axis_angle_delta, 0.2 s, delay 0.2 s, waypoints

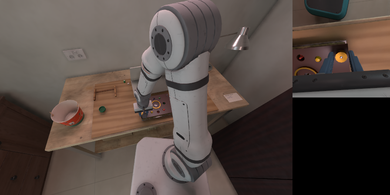R 329 203 889, 0 0 -100, -28 96 0, 35. Base. Head 5 54. Camera -4 156 1543, 59 5 -81, 8 -100 0

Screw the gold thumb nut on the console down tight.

position: 0.0 0.0 0.1; rotation: 0.00 0.00 1.00 6.5
base: 0.0 0.0 0.0
head: -0.1 0.0
